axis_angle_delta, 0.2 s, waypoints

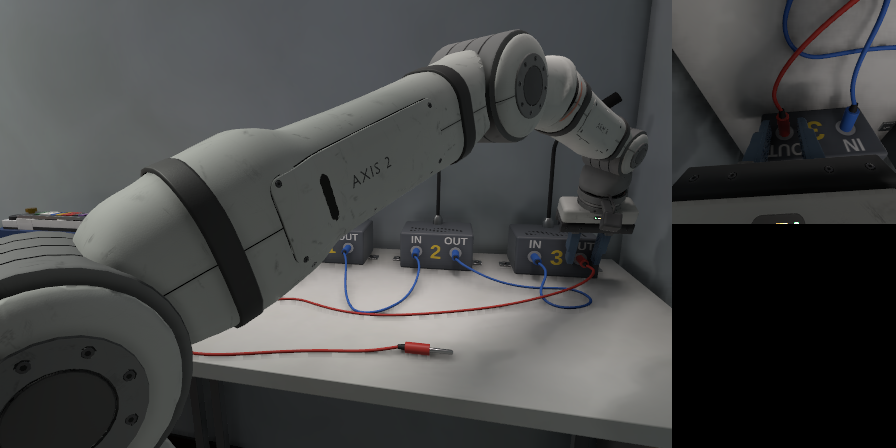R 626 -588 49, 39 -9 -91, 24 97 0, 32. Camera -120 -154 288, 98 4 -22, 3 -100 -3

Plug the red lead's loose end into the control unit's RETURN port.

position: -1.2 0.4 2.4; rotation: 0.01 0.02 -1.00 0.5
